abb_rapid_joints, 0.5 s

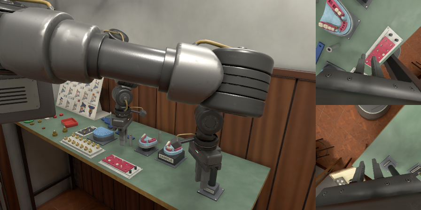R joints 81 36 -103 97 -72 -9 159, 502 -268 138, 0 1 -100, 15 99 1, 23. L joints 82 16 -121 112 -62 -19 -36, 396 140 94, 1 0 -100, -63 -77 0, 18. Torso joints 919. Base. Camera 115 -726 587, 43 84 -34, 89 -45 2
T_ROB_R: MoveAbsJ [80.9,36.3,-103.2,97.4,-72.1,-9.4,159.0], vmax, fine, tool0;
T_ROB_R: g_MoveTo 22.6;
T_ROB_L: MoveAbsJ [82.5,16.4,-120.7,112.1,-61.6,-18.9,-36.5], vmax, fine, tool0;
T_ROB_L: g_MoveTo 18.3;
Set_torso [919.4];
Set_base [0.0,0.0,0.0];

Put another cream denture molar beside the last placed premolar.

T_ROB_L: MoveAbsJ [74.2,12.5,-126.8,113.2,-57.6,-29.4,-55.8], vmax, fine, tool0;
